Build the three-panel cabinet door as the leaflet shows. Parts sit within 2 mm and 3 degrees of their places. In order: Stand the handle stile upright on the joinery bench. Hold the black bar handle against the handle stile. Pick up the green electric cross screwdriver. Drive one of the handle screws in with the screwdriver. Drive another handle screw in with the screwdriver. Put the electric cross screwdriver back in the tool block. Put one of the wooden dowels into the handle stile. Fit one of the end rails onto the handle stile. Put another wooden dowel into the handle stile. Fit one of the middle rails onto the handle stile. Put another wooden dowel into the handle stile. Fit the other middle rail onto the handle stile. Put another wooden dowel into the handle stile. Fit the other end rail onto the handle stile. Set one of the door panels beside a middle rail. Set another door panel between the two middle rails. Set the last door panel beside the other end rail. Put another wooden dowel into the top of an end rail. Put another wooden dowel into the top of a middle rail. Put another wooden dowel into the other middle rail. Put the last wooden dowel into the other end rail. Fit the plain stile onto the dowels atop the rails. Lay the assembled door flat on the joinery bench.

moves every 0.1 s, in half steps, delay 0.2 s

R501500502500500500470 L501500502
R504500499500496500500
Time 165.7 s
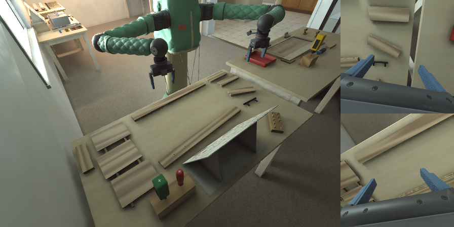C544 R480642449500600500592500539110e380603524 L629640509500600500592500539110e693602617

R511500494500492500500
R520502484500484500500
R530506476500474500500
R537510467500466500500
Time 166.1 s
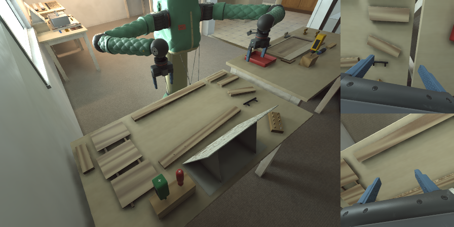C544 R482642448500600500590500543080e381603523 L629640509500600500592500539110e692602617

R542514463498462501500
R542518463498462501500
R540518464500462500500
R540520464499462498500e553504470
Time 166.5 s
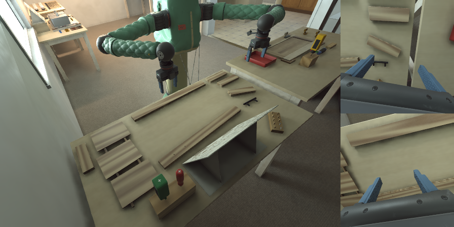C544 R489644440500600500577500563080e389604518 L629640509500600500592500539110e692602617

R540522464497462499500e552500472
R540526464498462501500
R536526465500462500500
R539526466500462500500
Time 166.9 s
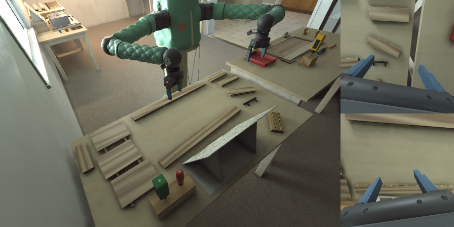C544 R497649432500600500557500582080e399604512 L629640509500600500592500539110e692602617

R537528467497462499500
R539530466498462501500
R536530465498462501500
R537532467500462500500
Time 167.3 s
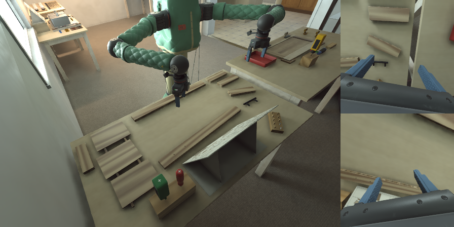C544 R505654425500600500533500594080e408606508 L629640509500600500592500539110e692602617

R535532468499462498500
R538532469499462498500e561510480
R535532468498462501500e558508485
R535532468498462501500e564514483
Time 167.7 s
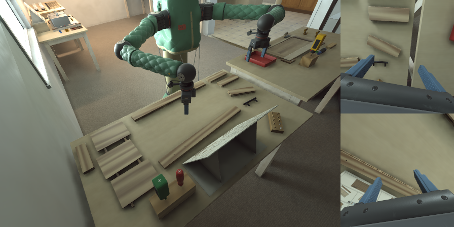C544 R513661417500600501506499600080e419609504 L629640509500600500592500539110e692602617

R534534470498462501500e561516486
R531540469500462500500e563520487
R533534469499462498500e565514486
R534536470497462499500
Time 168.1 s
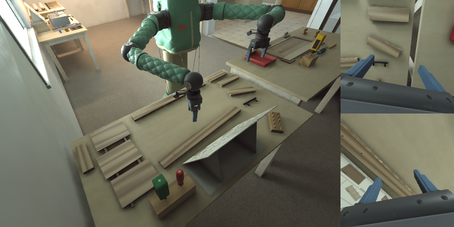C544 R520668411500600500478500598080e430612501 L629641509500600500592500539110e693602617

R532536471498462501500
R532538471498462501500
R531536474500464500500 L499502503
R522530479500472500500
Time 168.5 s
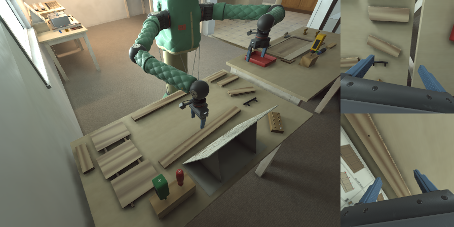C544 R527676404500600501452500588080e442614499 L629640509500600500592500539110e692602617

R516520486498480501500
R508512493497488499500
hold
hold
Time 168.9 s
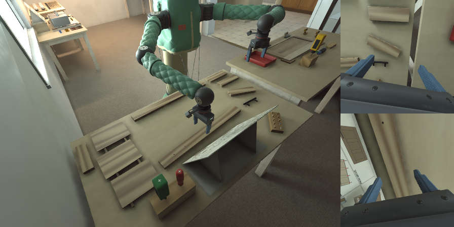C544 R531681399500600500437500578080e452617498 L629641509500600500592500539110e692603617

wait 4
R500500504
hold
hold
hold
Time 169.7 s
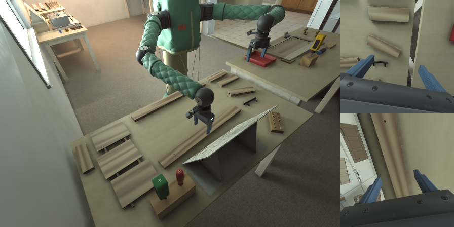C544 R532681399501600500436500577080e452618498 L629641509500600500592500539110e693603617

R498508501
R498518501
R498534501
R498546501501502502500
R498552501e527522503
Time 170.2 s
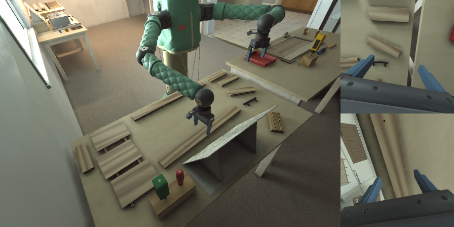C544 R531683399501600500436500577080e452619498 L629641509500600500592500539110e693603617

R500550500
R498540501
R498532501
R498518501
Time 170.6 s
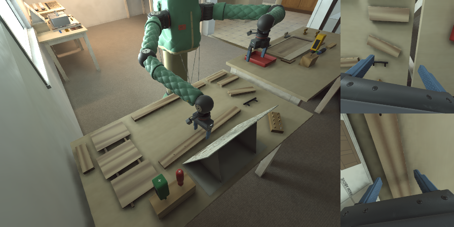C544 R532693399500600500437499578080e455623498 L629641509500600500592500539110e693602617

R499512503
hold
hold
hold
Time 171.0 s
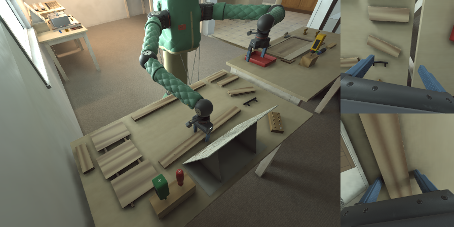C544 R531698399500600501437499578080e456625498 L629641509500600500592500539110e693602617

hold
R501504502
hold
R499506503
R499508503
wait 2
R499506503
R499502503
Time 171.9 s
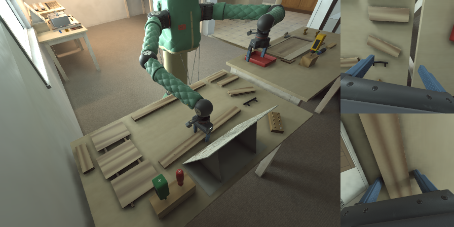C544 R531698399500600500437500578080e456625498 L629641510500600500592500539110e692602617

R499498503
R499494503
hold
hold
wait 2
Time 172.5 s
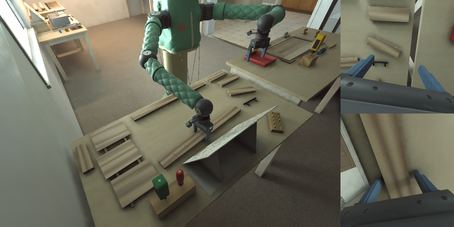C544 R531697399500600500437500578080e456625498 L629641509500600500592500539110e693602617

R501500502500500500460 L488506509495500498460
R501500502500500500460 L474516516490500495460
R499498503500500500460 L454534526483500494460
R499498503500500500460 L442552532478500491460
R499490503500500500490 L438570534472500489471
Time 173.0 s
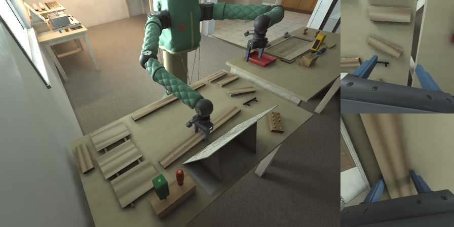C544 R531697399500600501437499578056e456625498 L626643511502600496592500539084e693603618

R499480503500500500490 L441584530470500488500
R498460505497500499490 L448590526470500488500e503542508
R498446511 L455586523475500490500e498540501
R492436531 L468564516480500492500e497534499
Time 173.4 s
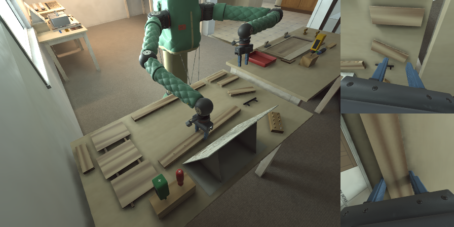C544 R531695399499600500437499578055e456625498 L614658517510597476592500539045e695609621

R489442551502500499500 L479544512485500495500e497526499
R483458575 L489520506
R479474593e413486513 L495508504
R476492603e414494515
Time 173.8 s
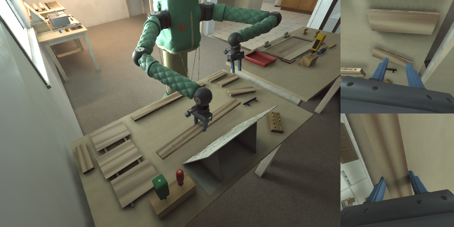C544 R530684406500600499437500578055e446619498 L608670520515592464592500539045e695616622

R477504605e420504519
R479518604e429512520
R480522590e441514520
R485520569e464512511
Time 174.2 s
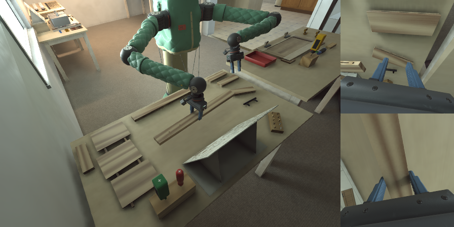C544 R525683426500600499437500578055e427618502 L608670520515592464592500539045e695617622

R491514544
R496508525
hold
R499498503
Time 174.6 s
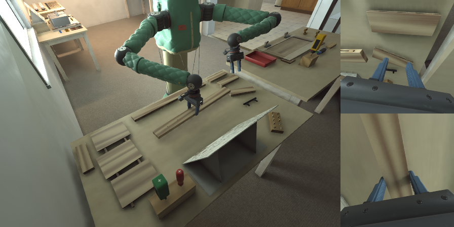C544 R523687439500600500437500578055e417619505 L608670520515592464592500539045e695617622

hold
hold
hold
hold
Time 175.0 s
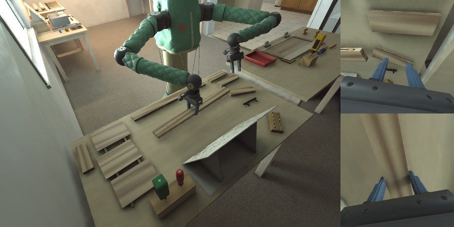C544 R522687439500600500437500578055e416620505 L608670520515592464592500539045e695617622

L501502504
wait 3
R501496502e508498497 L499498503e497498497
R501488502e508494497 L499492503e497492497
R501478502e508484497 L499482503e499482498
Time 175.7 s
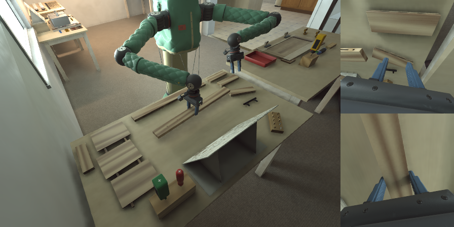C544 R522687439500600500437500578055e416620505 L608670520515592464592500539045e695617622

R499470503e506474498 L501474502e499474498
R499460503e506464498 L501462502e499466498
R501450502e506460498 L501454502e499460498
R501450504e508464497 L499454503e499462496
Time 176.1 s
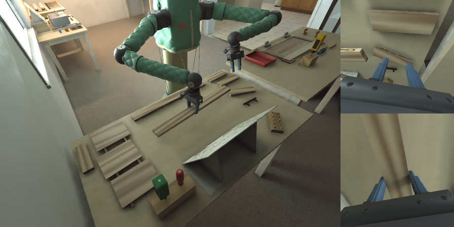C544 R522685439500600500437500578055e416616505 L608667520515592464592500539045e695613622

R501458502e508466497 L499462503e499466496
R499464503e508468497 L499466503e499468496
R499470503e508474497 L501472502e497472497
R501462502e508468497 L501466502e497468499
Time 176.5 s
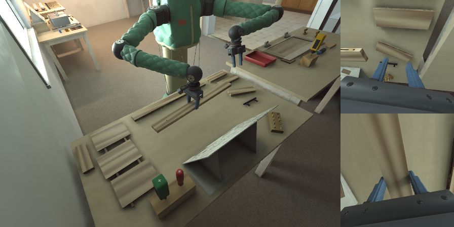C544 R522674439500600500437500578055e416608505 L608657520515592464592500539045e695605622

R501456502e508460497 L499462503e499462498
R501456502e508462497 L500460504e499462498
R499462503e508468497 L499464503e499468498
R499462503e508466497 L501464502e499466498
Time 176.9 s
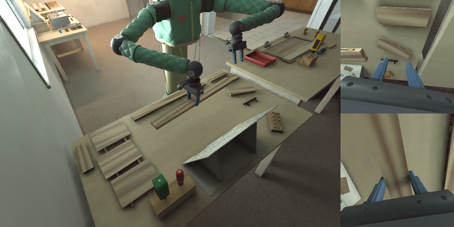C544 R522667439500600500437500578055e416600505 L608650520515592464592500539045e695598622

R501462502e508466497 L501466502e497466497
R501462504e508466497 L501466502e499464498
R501464504e508468497 L499466503e497468497
R499458503e508464497 L499462503e499462498
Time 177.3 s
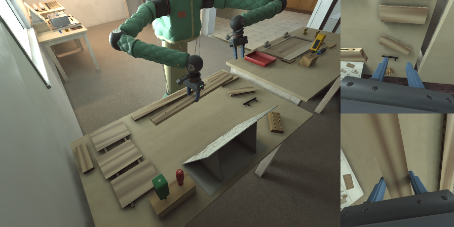C544 R522660439500600500437500578055e416593505 L608642520515592464592500539045e695590622

R499456503e508462497 L499460503e499462498
R499456503e508462497 L501460502e499462498
R501458502e508462497 L501462502e497464497
R501456502e508460497 L501458502e497460497
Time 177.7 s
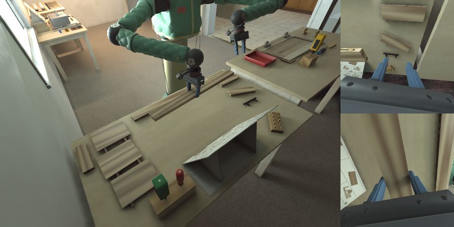C544 R522652439500600500437500578055e416585505 L608634520515592464592500539045e695582622

R501454502e508458497 L499456503e497456499
R500452504e508456497 L500454504e499456498
R499452503e508456497 L499456503e499458496
R501456502e508462497 L499460503e499462496
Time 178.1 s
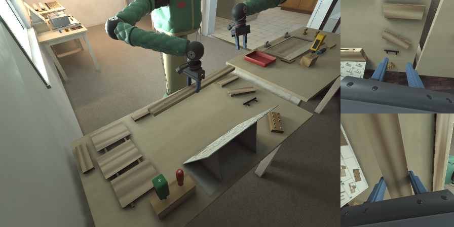C544 R522643439500600500437500578055e416577505 L608626520515592464592500539045e695573622

R501462502e509468497 L501466502e497468497
R501456502e508464497 L501460502e497462497
R499456503e508460497 L500458504e499460498
R500458504e508462497 L500460504e499460498
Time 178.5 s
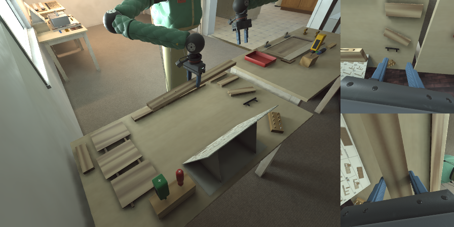C544 R522634439500600500437500578055e416568505 L608617520515592464592500539045e695565622

R500464504e509466497 L500466504e497466497
R501466502e509464497 L501470502e497466497
R501474502e509472497 L501480502e497472497
Re511486496 L501490502
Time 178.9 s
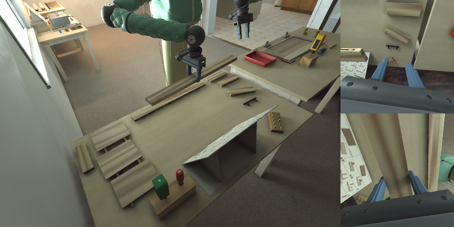C544 R522627439500600500437500578055e416560505 L608609520515592464592500539045e695557622

hold
hold
hold
hold
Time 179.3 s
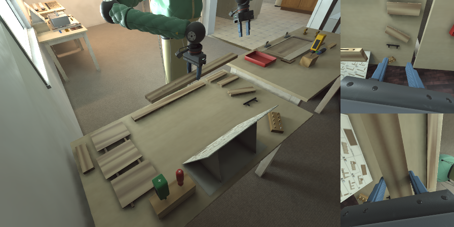C544 R522624439500600500437500578055e416556505 L608607520515592464592500539045e695553622

hold
B501499500
B503496501
B506491503
B509486505
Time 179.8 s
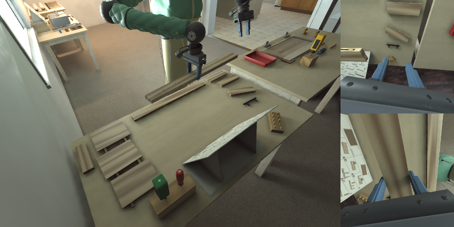C544 R522624439500600500437500578055e416556505 L608606520515592464592500539045e695553622

B512482506
B515478507
B517474508
R499496503 B520471510
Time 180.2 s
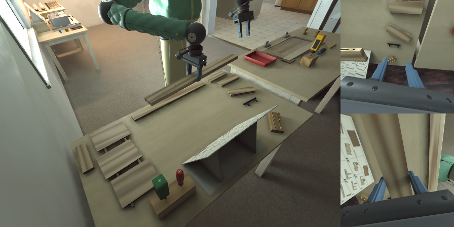C544 R522624434499600500436500577055e415556499 L606606516516592464591500541045e692553619

B523467511
B525464512
B527461513
B528459514
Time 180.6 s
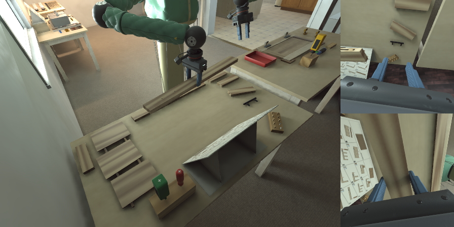C544 R521623422500600500434500575055e412556485 L603606507517592465590500543045e686553612

B529458514
B531455514
B532454515
B531454515
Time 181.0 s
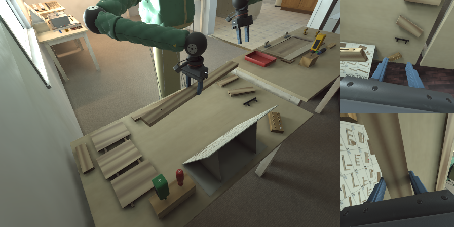C544 R520624406500600500431500573055e408556464 L598606494518592465589500546045e677553602

B532453516
B532454515
B531455515
B530456514
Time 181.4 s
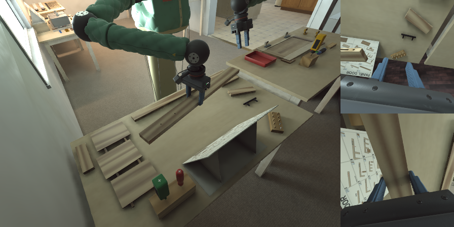C544 R519624387500600500428500569055e405556440 L594606478519592466586500550045e668553589

B529458514
B528460513
B526461513
B524464512
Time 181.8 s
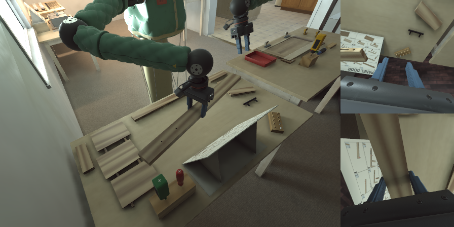C544 R519624369500600500425500566055e403556417 L590606463521592467584500554045e660553577

B522468511
B520471509
B516476507
B514479507
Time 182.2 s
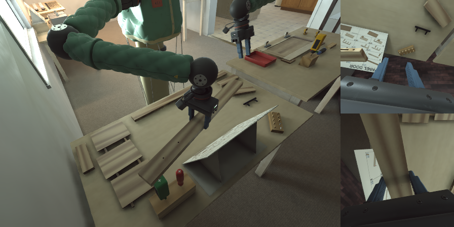C544 R520623354500600500423500564055e402556398 L588606450522592468582500557045e653553567

B511484506
B508488504
B505493502
hold
